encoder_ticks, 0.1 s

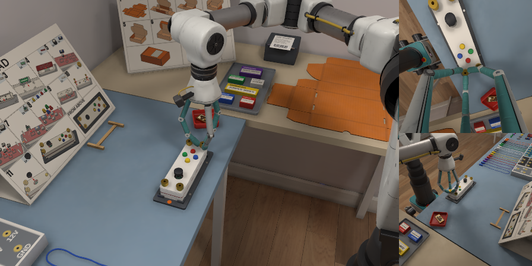R joints 93 44 -85 109 -92 93 -66, 483 -117 852, 0 0 -100, 65 -76 0, 13, tips 0 -13 198, 11 6 199, -10 6 199. Torso joints 255. Base. Camera 197 564 1470, 31 -72 -62, -92 -40 1
3108,2553,1087,3283,1002,3111,1292,13,0,-13,198,11,6,199,-10,6,199,255,0,0,2048

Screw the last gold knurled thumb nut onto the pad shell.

3108,2553,1086,3283,1001,3110,1781,0,0,-5,196,-2,1,194,1,-2,194,255,0,0,2048
